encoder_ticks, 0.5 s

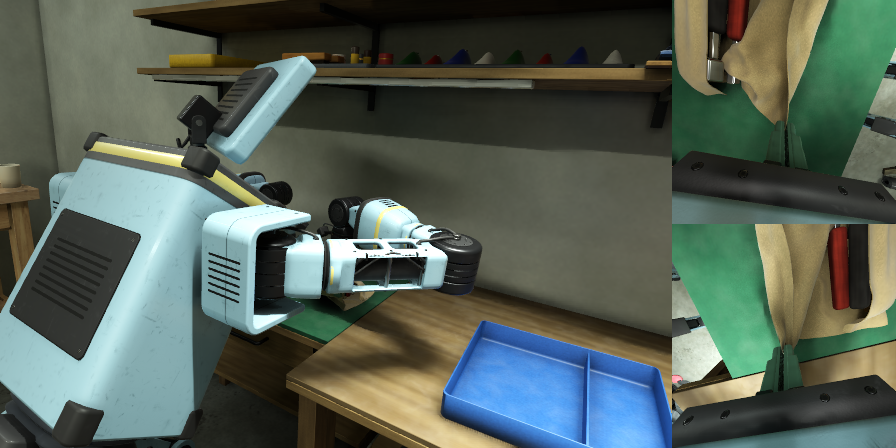R joints 120 49 -83 126 92 -92 -11, 418 -181 63, 0 5 -100, 100 -4 0, 3. L joints 121 24 -85 111 91 -92 -6, 438 47 62, -1 -4 -100, -100 6 1, 2. Torso joints 318. Base. Camera -428 -712 513, 81 53 -27, 56 -83 5
3417,2601,1102,3480,3096,996,1925,3,3427,2321,1082,3313,3081,997,1980,2,318,0,0,2048

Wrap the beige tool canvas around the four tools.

3416,2601,1102,3484,3095,997,1929,5,3424,2325,1083,3320,3077,1002,1983,5,318,0,0,2048
